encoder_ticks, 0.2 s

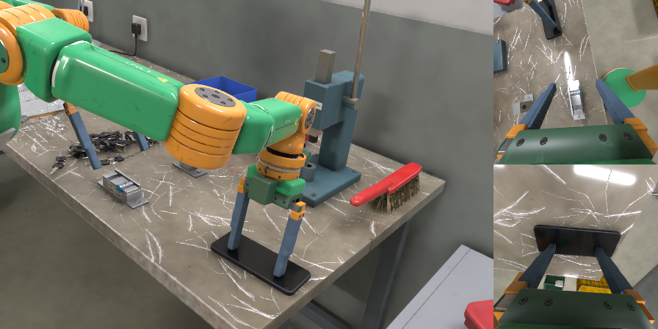R joints 3 77 -11 81 80 -92 10, 246 -423 21, -20 6 -98, -28 -96 0, 80. L joints 84 4 -93 92 -87 56 -32, 287 -143 105, -12 -51 -85, -89 43 -13, 80. Torso joints 704. Camera -305 -587 473, 84 30 -46, 38 -92 9
2082,2919,1922,2974,2957,1002,2166,80,3006,2091,986,3100,1059,2687,1685,80,704

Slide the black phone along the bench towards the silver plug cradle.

2081,2906,1908,3077,2940,995,2228,80,2976,2094,965,3122,998,2624,1795,80,703
